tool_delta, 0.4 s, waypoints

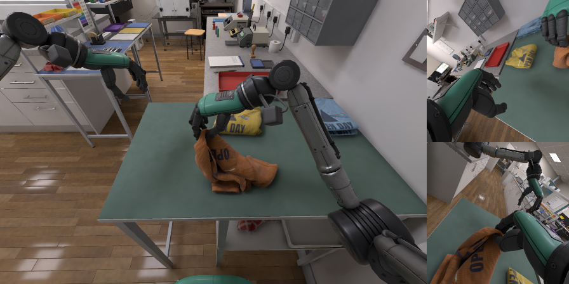R -21 302 311, -26 97 3, -95 -26 15, 0, tips 19 46 122, 21 60 126, 4 57 125, -13 51 122, -28 54 109. L -227 256 444, 15 98 14, -72 20 -66, 40, tips 15 -19 124, 21 -75 126, 4 -75 125, -13 -74 122, -28 -77 110. Base. Head 0 42. Camera 1352, 0 72 69, 100 0 0

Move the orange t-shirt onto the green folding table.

R504539560502498508500t500521489i499481492m500492496r500500500l500500500 L500500500500500500501t500500500i500500500m500500500r500500500l500500500 B500500500 E500501
